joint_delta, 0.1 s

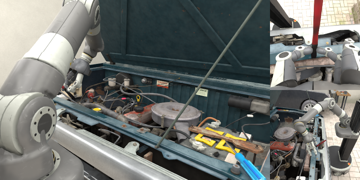R joints -27 45 20 70 -20 107 -75, 429 452 977, -56 11 -82, 15 99 4, 10, tips 0 -19 158, 30 103 173, 0 14 161, -30 99 175. Torso joints 680. Camera -61 -403 1228, 74 62 -25, 65 -76 4

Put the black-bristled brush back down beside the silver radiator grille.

R476453489544516399558490t500515490i500505497m500478486r500500500
